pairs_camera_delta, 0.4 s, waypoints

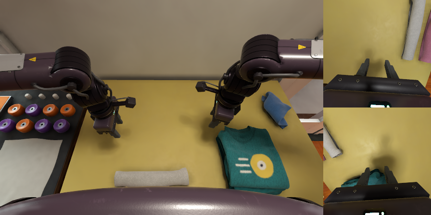R 187 41 560, -5 51 86, 28 -82 51, 42. L -158 75 558, 10 55 83, -1 83 -55, 45. Base. Head 0 56. Camera 1417, 0 -56 -83

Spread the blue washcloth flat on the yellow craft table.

R: position x=+150 y=-39 z=+17 rotation rx=+2.0 ry=+16.3 rz=+19.8 grip=-3 | L: position x=+0 y=+0 z=+0 | base forward=+0 left=+0 turn_left=+0.0
